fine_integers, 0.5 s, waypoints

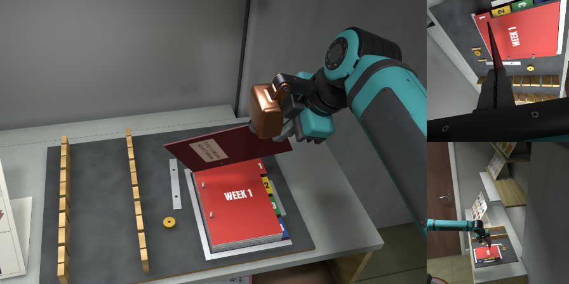R 499 -403 1038, 44 -1 -90, -64 70 -32, 2. Base. Camera 294 136 1572, 38 -59 -71, -81 -58 5
49924,-40334,103836,-10426,25024,-2540,219,0,0,0

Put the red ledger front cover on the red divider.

46185,-37098,99314,1621,23304,2866,20,-11,26,0
